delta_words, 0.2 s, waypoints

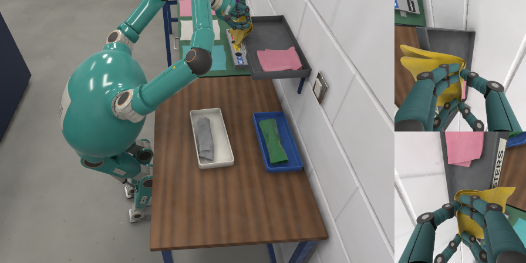R 197 633 1182, 82 57 10, -57 82 -4, 0, tips 0 -7 143, 12 7 145, -12 7 145. L 190 631 1281, 82 57 -1, 57 -82 2, 0, tips 0 8 143, 12 -9 145, -12 -8 145. Base. Camera 1045, -1 74 68, 100 1 0

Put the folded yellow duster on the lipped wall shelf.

R right 31 down 10 away 3 tipleft 2t500504498i500496498m500496498 L right 32 down 10 away 2 tipleft 2t500496498i500505498m500505498 B500500500
